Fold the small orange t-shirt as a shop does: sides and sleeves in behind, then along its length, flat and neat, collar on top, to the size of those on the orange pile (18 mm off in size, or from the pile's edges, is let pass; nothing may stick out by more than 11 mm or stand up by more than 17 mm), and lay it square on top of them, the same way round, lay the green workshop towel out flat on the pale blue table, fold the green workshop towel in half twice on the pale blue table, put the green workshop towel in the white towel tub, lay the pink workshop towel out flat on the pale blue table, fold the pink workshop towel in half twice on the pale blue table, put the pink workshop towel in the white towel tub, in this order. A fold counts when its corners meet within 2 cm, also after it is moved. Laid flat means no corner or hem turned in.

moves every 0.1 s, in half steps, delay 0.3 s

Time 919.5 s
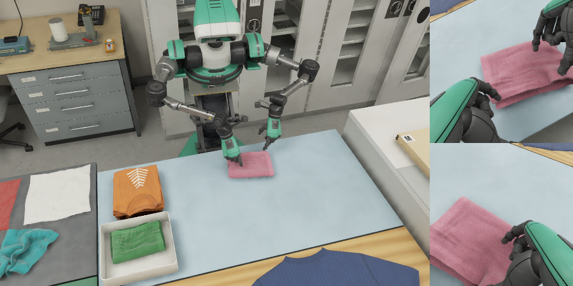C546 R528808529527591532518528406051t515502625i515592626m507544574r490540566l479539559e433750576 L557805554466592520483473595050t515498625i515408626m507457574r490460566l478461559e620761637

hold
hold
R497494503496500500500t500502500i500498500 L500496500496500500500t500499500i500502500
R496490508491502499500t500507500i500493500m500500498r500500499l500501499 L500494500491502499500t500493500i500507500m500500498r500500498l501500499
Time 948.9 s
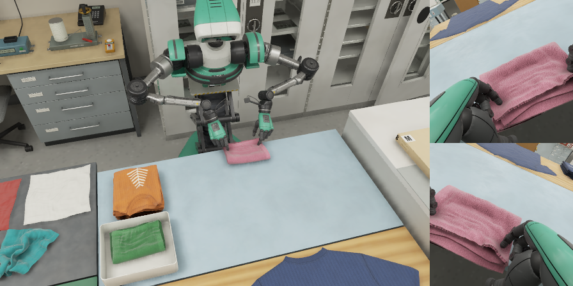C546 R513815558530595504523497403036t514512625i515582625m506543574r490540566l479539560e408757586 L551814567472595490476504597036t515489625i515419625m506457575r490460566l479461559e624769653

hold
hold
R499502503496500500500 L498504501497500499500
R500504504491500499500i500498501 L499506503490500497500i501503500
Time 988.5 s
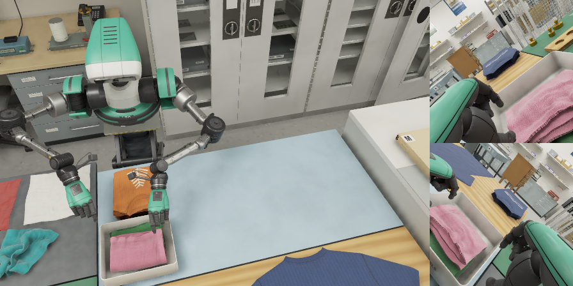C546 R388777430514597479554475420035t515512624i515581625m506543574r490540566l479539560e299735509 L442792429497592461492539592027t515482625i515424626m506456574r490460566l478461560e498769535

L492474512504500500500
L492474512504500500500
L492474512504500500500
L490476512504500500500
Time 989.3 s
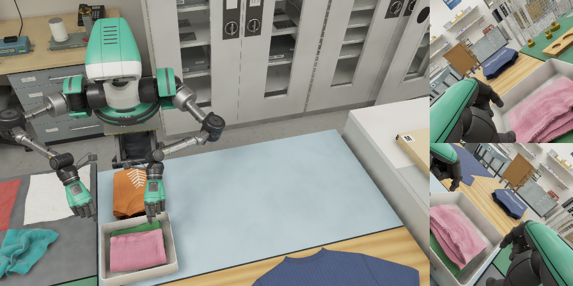C546 R388777430514597479554475420035t515512624i515581625m506543574r490540566l479539560e299735509 L439782433497594466491533594027t515482625i515424626m506456574r490460566l478461560e497764533

L499498503
hold
hold
hold
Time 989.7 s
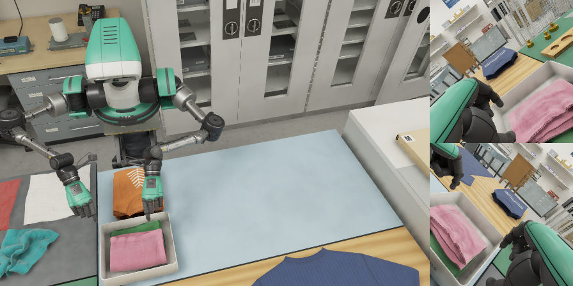C546 R388777430514597479554475420035t515512624i515581625m506543574r490540566l479539560e299735509 L438780435497594467491533594027t515482625i515424626m506456574r490460566l478461560e497764532

R497496503t500498500i500502500 L504496505t500502500i500499500
R493492505499502498500i500503500 L510490509501500502500t500503500i500498500e511490507
R488488509499504498500t500496500i500504500 L516484515t500504500i500496500
R485486512499506498500t500498500i500502500 L520480520501498502500t500502500i500498500
R484482514501506497500t500495500i500504500 L523478528t500506500i500495500
R482480515500506496500t500498500i500502500 L526476529503496501500t500502500i500498500
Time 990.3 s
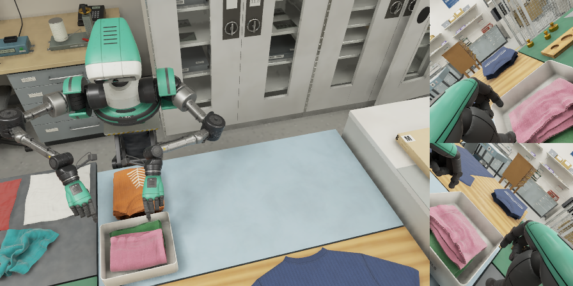C546 R387776430514597479553474419038t515511624i515583625m506543574r490540566l479539560e297735510 L439779436496594467491532594030t515484625i515422626m506456574r490460566l478461560e499763534

R480480516500506496500t500494500i500506500 L528476530t500507500i500493500
R481480518499506496500t500498500i500502500 L527476528t500502500i500498500
R480480516499506498500t500493500i500506500 L527476528501498502500t500507500i500493500
R482480515501506497500t500498500i500502500 L527476528501496502500t500503500i500497500
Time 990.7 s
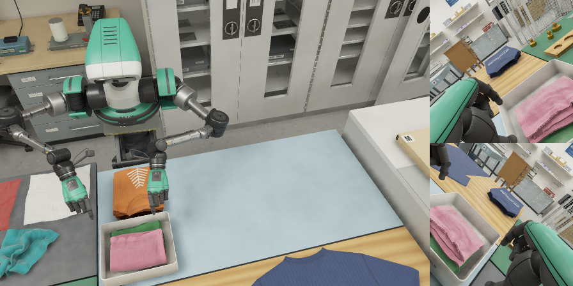C546 R384772433516596478549473417043t515507624i515587625m506543574r490540566l479539560e294735513 L444775441496595468489531594036t515489625i515418626m506456574r490460566l478461560e503761538

R482478515500506496500t500493500i500506500 L527476528t500508500i500492500
R483480517500506496500t500498500i500502500 L527476528503498501500t500504500i500497500
R480480516501506497500t500493500i500506500 L528476530503498501500t500508500i500493500
R480480516501506497500t500498500i500502500 L528476530501496502500t500504500i500496500
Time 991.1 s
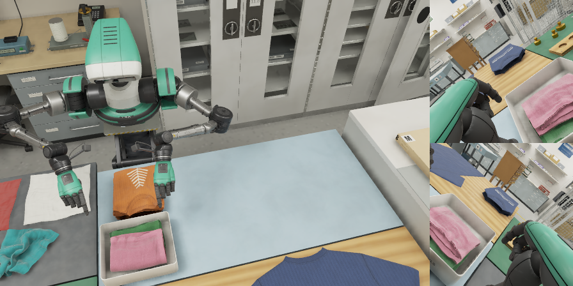C546 R380769436517596478545472415052t515501624i515592625m506543574r490540566l479539560e290735516 L449770447496595468487531594046t515495625i515411626m506456574r490460566l478461560e507759543

R480480516500506496500t500494499i500506499 L527474528t500508499i500492499
R482480515t500497500i500503500 L527476528501498502500t500504500i500496500
R482482515499504498500t500494499i500506499e487494517 L527478526503498501500t500507499i500493499e516484526
R484484514499504498500t501500500i500500501 L524480523t500502500i500499500e513484523
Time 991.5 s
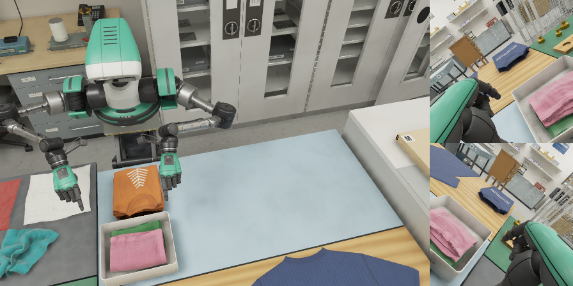C546 R377765439519596477540471413060t515495624i515598625m506543574r490540566l479539560e287735519 L455765452496595469485530594058t515503625i515403626m506456574r490460566l478461560e511758548

R487486511501506497500t500497499i500503499 L518482519500498500500t500504499i500496499
R492490507t500497499 L512488515501498502500
L507496506
R498498501
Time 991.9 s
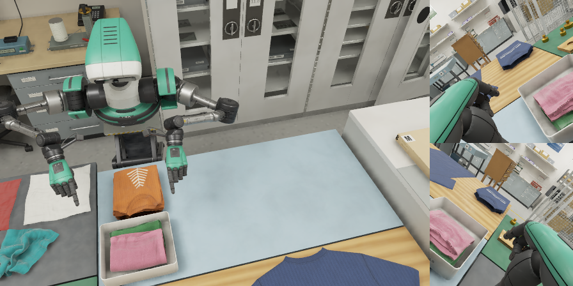C546 R373761442520595476537470412067t515491624i515602625m506543574r490540566l479539560e284734523 L460761457495595469484529594067t515509624i515398625m506456574r490460566l478461560e514755553

hold
hold
hold
hold
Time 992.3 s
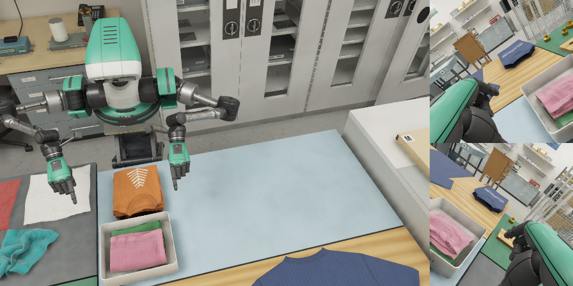C546 R372760442520595477536471411072t515488623i515606624m506543574r490540566l479539560e284734523 L461760458495595470483529594071t515512623i515396624m506456574r490460566l478461560e514755554

hold
hold
R500500500
hold
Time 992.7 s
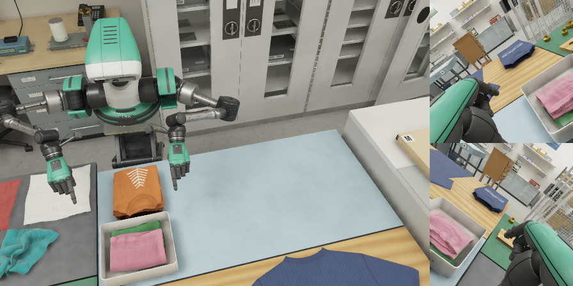C546 R372760442520595477536471411072t515488623i515606624m506543574r490540566l479539560e284734523 L461760458495595470483529594071t514512623i515396624m506456574r490460566l478461560e514755554

hold
hold
hold
hold
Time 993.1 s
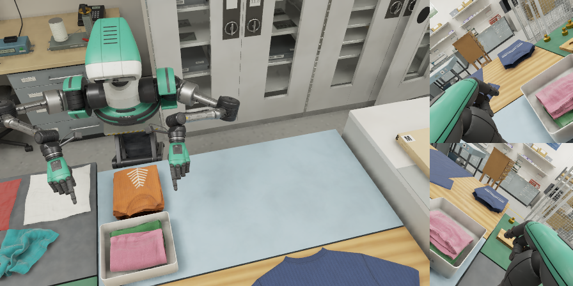C546 R372760442520595477536471411072t515488623i515606624m506543574r490540566l479539560e284734523 L461760458495595470483529594071t514512623i515396624m506456574r490460566l478461560e514755554

done
